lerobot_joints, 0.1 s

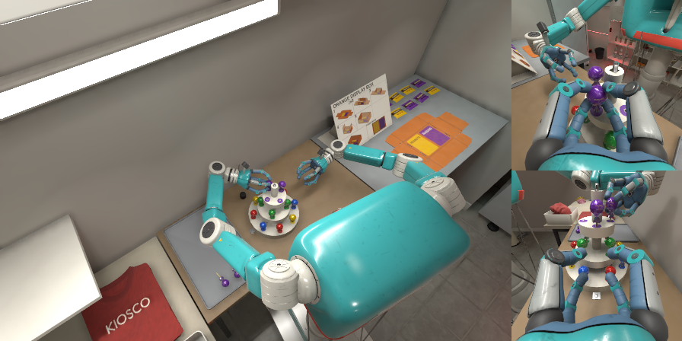R joints 41 40 -49 79 -41 62 -137, 448 -81 166, -17 97 -17, 72 0 -70, 44, tips 0 -29 123, 29 0 123, 0 29 123, -29 0 123. L joints 56 27 -41 52 131 -99 42, 459 88 218, -56 -80 -21, -66 28 70, 24, tips 0 20 123, 19 0 123, 0 -18 124, -19 0 123. Torso joints 503. Base. Camera -134 410 1163, 56 -26 -79, -45 -89 -3
{"right_j1.pos": 41.2, "right_j2.pos": 40.2, "right_j3.pos": -49.0, "right_j4.pos": 78.9, "right_j5.pos": -40.8, "right_j6.pos": 62.3, "right_j7.pos": -137.5, "right_grip.pos": 35, "right_thumb_x.pos": 0.0, "right_thumb_y.pos": -28.7, "right_thumb_z.pos": 123.4, "right_index_x.pos": 28.6, "right_index_y.pos": 0.0, "right_index_z.pos": 123.1, "right_middle_x.pos": 0.0, "right_middle_y.pos": 28.7, "right_middle_z.pos": 123.3, "right_ring_x.pos": -28.7, "right_ring_y.pos": 0.0, "right_ring_z.pos": 123.2, "left_j1.pos": 56.1, "left_j2.pos": 27.2, "left_j3.pos": -41.4, "left_j4.pos": 52.5, "left_j5.pos": 131.5, "left_j6.pos": -99.4, "left_j7.pos": 41.6, "left_grip.pos": 19, "left_thumb_x.pos": 0.0, "left_thumb_y.pos": 19.6, "left_thumb_z.pos": 123.0, "left_index_x.pos": 19.1, "left_index_y.pos": 0.0, "left_index_z.pos": 123.4, "left_middle_x.pos": 0.0, "left_middle_y.pos": -18.3, "left_middle_z.pos": 123.5, "left_ring_x.pos": -18.8, "left_ring_y.pos": 0.0, "left_ring_z.pos": 123.1, "t1.pos": 503.4, "forward.pos": 0.0, "left.pos": 0.0, "turn_left.pos": 0.0}

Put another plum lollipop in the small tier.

{"right_j1.pos": 41.2, "right_j2.pos": 40.2, "right_j3.pos": -49.0, "right_j4.pos": 78.9, "right_j5.pos": -40.8, "right_j6.pos": 62.3, "right_j7.pos": -137.5, "right_grip.pos": 35, "right_thumb_x.pos": 0.0, "right_thumb_y.pos": -28.3, "right_thumb_z.pos": 123.3, "right_index_x.pos": 28.3, "right_index_y.pos": 0.0, "right_index_z.pos": 123.1, "right_middle_x.pos": 0.0, "right_middle_y.pos": 28.8, "right_middle_z.pos": 123.3, "right_ring_x.pos": -28.8, "right_ring_y.pos": 0.0, "right_ring_z.pos": 123.2, "left_j1.pos": 56.1, "left_j2.pos": 27.2, "left_j3.pos": -41.4, "left_j4.pos": 52.3, "left_j5.pos": 131.5, "left_j6.pos": -99.5, "left_j7.pos": 41.5, "left_grip.pos": 8, "left_thumb_x.pos": 0.0, "left_thumb_y.pos": 18.6, "left_thumb_z.pos": 122.5, "left_index_x.pos": 17.7, "left_index_y.pos": 0.0, "left_index_z.pos": 122.9, "left_middle_x.pos": 0.0, "left_middle_y.pos": -16.8, "left_middle_z.pos": 123.0, "left_ring_x.pos": -17.4, "left_ring_y.pos": 0.0, "left_ring_z.pos": 122.6, "t1.pos": 503.4, "forward.pos": 0.1, "left.pos": 0.0, "turn_left.pos": 0.0}
